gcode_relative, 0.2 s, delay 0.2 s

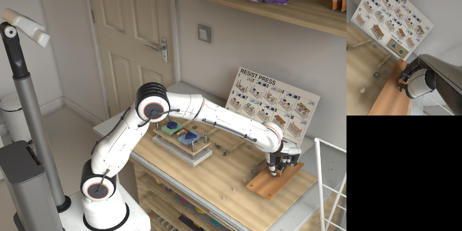R 694 -239 83, 1 0 -100, 98 22 1, 8, tips 21 53 176, 33 82 178, 9 82 177, -14 60 80, -31 60 72. Base. Camera -289 -1033 1185, 45 69 -56, 82 -58 -5

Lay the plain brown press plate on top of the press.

G91 G1 X-13.2 Y36.1 Z18.7 A-0.1 B0.0 C7.7 S0.0
